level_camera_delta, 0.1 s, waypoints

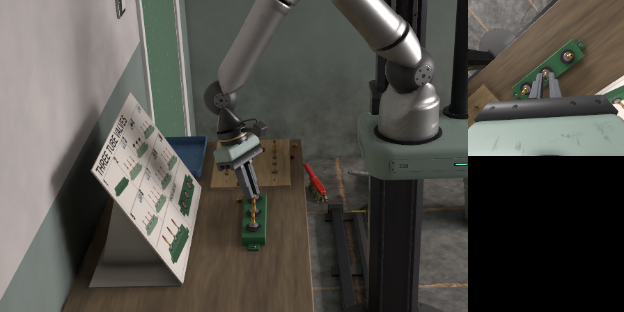R -9 813 1554, 25 95 -18, -59 0 -81, 11. Base. Camera 893, -2 42 91, 100 6 0

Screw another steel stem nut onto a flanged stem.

R502505499500500500489 B500500500
